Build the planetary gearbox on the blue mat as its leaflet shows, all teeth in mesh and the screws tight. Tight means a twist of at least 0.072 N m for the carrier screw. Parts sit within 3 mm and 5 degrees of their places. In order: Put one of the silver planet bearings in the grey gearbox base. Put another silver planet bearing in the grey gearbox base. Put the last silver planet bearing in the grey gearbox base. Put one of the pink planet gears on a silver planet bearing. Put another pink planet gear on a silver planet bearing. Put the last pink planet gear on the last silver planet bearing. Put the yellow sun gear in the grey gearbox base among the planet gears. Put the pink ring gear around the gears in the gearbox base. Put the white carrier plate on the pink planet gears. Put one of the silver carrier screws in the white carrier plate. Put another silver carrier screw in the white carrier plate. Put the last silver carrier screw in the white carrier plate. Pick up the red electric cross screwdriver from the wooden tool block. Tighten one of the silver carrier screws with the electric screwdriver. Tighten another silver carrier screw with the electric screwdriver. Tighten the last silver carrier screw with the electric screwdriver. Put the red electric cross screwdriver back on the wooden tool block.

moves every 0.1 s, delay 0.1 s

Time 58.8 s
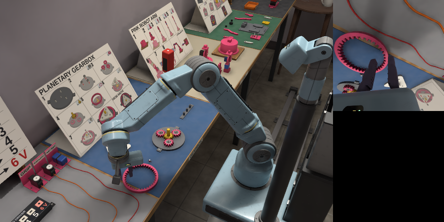C539 R456719431500600500403500477027e523634463

R500513500
hold
R500502500
hold
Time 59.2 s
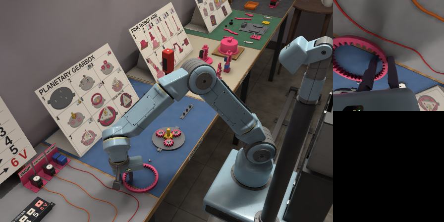C539 R456725432500600500403500477027e521635463

R500500500500500499474
hold
hold
hold
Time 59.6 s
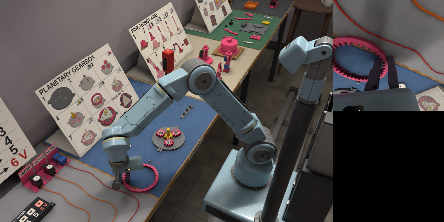C539 R456725431500600500403500477012e521636463

hold
hold
hold
hold
